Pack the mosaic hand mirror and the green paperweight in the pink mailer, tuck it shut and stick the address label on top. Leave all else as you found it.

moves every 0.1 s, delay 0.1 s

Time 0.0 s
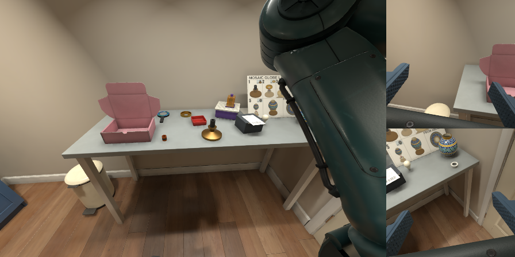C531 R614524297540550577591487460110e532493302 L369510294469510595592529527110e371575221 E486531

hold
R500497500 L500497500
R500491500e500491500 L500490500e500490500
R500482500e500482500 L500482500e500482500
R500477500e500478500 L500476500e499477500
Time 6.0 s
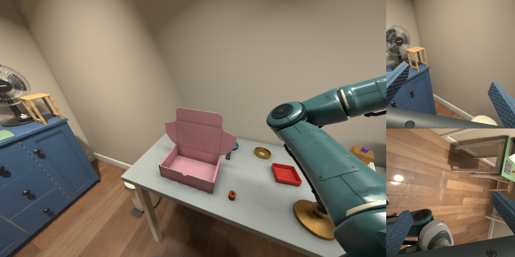C531 R607526244500563422507422437110e561539323 L369510294469510595592529527110e371575221 E486531

R469436502457532487500e531539491
R467434518454531485500e532539487
R465435535452530483500e534537483
R465440554449529482500e533534480
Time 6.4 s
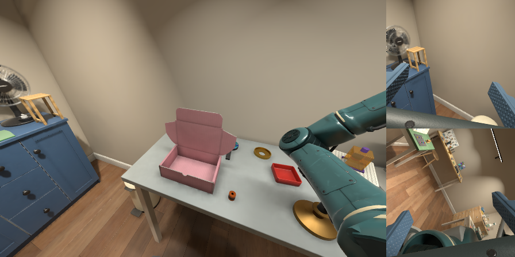C531 R593498248465508407471404503110e574556320 L369510294469510595592529527110e371575221 E486531

R467449571447528482500e534532476
R469461586445527482500e535529472
R474475600443526482500e536524469
R482493610442526484500e534519468
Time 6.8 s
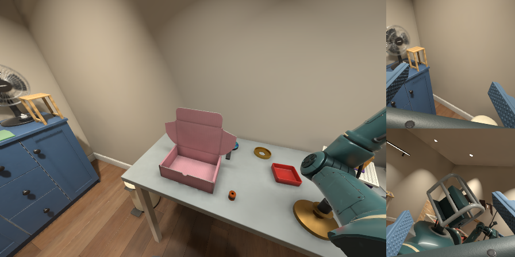C531 R579479281427460444467449580110e589570310 L369510294469510595592529527110e371575221 E486531

R489513618442526485500e533514467
R493533622441525485500e531506469
R488552620442521484500e524499477
R479564605449515483500e515494488
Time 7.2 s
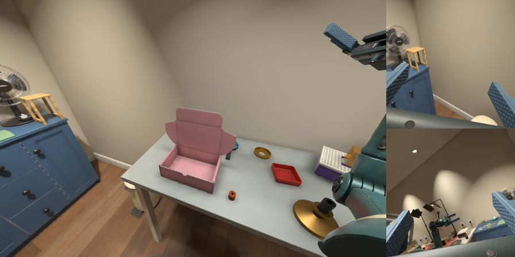C531 R574488332408462514499536593110e602575296 L369510294469510595592529527110e371575221 E486531

R472569585457510484500e507492497
R472572569462509484500e503493501
R477576558465509484500e502493502
R482580548467510484500
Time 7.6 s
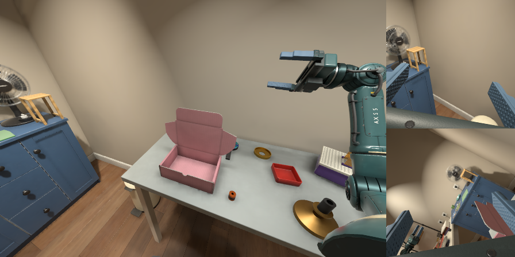C531 R563519367409504541527581552110e606572294 L369510294469510594592529527110e371575221 E486531

R483577538471508484500
R479567526475504486500
R471553515480500488500e492492512
R463541507484496490500e490490514
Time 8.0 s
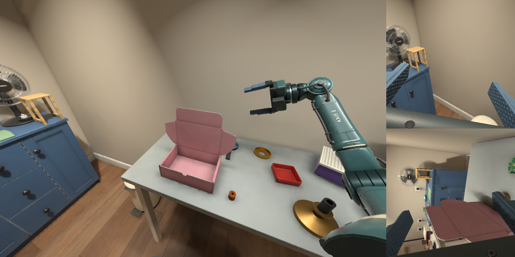C531 R556550382418540540549587512110e606570296 L369510294469510594592529527110e371575221 E486531

R462533502486495491500e488489516
R464530500487494491500e486489517
R468528498488495490500e486488517
R472526497489496489500e487487515
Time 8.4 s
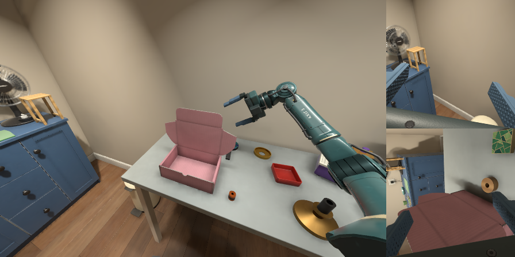C531 R541565383422559523560580499110e600565303 L369511294469510594592529527110e372576221 E486531

R476525497490497488500e487485515
R481524497491498487500e488484513
R486522497492498487500e488484512
R491520497493499487500e489484511
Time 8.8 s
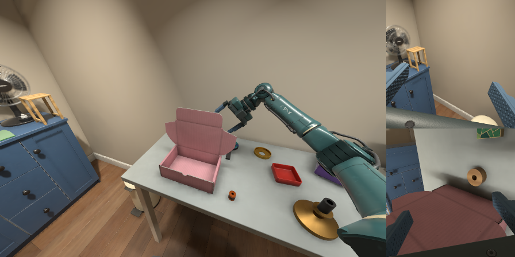C531 R531576382434574511574567490110e595559309 L369510294469510594592529527110e371575221 E486531

R494518498493500486500e488484510
R498516499494501486500e489483509
R502514500495501487500e491484506
R505512500496502487500e492483506
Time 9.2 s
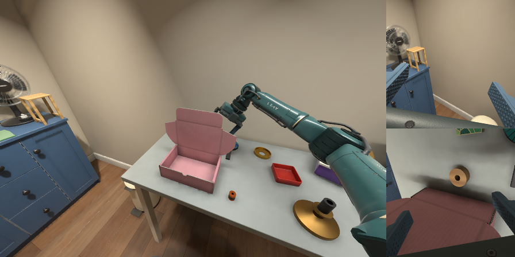C531 R530584381450587503585549484110e590552314 L369510294469510594592529527110e371575221 E486531

R507510501497503487500e492483506
R509508502497503487500e492485504
R511506502498503488500e493486505
R512505503499503489500e494488502
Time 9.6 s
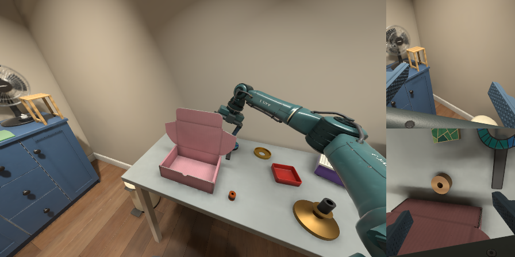C531 R533588382468595500592531478110e586545316 L369511294469510594592529527110e372576221 E486531

R513503503499503489500e494488502
R513501503499504490500e495486501
R513500503500504491500e495488503
R513499503500503491500e495488501
